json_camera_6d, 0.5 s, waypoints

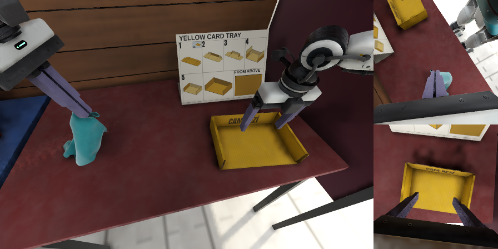R 242 3 493, -2 54 84, 100 -7 6, 110. L -244 -32 356, 20 59 78, -19 81 -56, 3. Base. Head 0 49. Camera 496, 0 -66 -75
{"right": {"position": [0.242, 0.003, 0.493], "rotation": [-0.092, -0.839, 0.537, 0.996, -0.068, 0.063], "gripper": 0.110}, "left": {"position": [-0.244, -0.032, 0.356], "rotation": [0.961, 0.037, -0.276, -0.191, 0.809, -0.557], "gripper": 0.003}, "base": [0.000, 0.000, 0.000], "head": [-0.001, 0.850]}

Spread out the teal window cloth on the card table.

{"right": {"position": [0.242, 0.003, 0.493], "rotation": [-0.092, -0.839, 0.537, 0.996, -0.068, 0.064], "gripper": 0.110}, "left": {"position": [-0.167, -0.111, 0.298], "rotation": [0.919, -0.039, -0.393, -0.184, 0.838, -0.513], "gripper": 0.000}, "base": [0.000, 0.000, 0.000], "head": [-0.002, 0.848]}
